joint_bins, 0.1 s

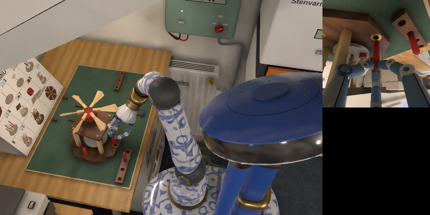R joints 18 16 -37 126 57 64 166, 397 -158 912, 46 45 -77, -31 89 33, 9, tips 0 -13 146, 12 7 146, -10 5 146. Torso joints 447. Base. Camera 50 605 2062, 12 -63 -77, -98 -19 0

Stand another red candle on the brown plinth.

128 128 128 128 128 126 127 0 128 128 128 128 128 128 128 128 128 128 128 128 128
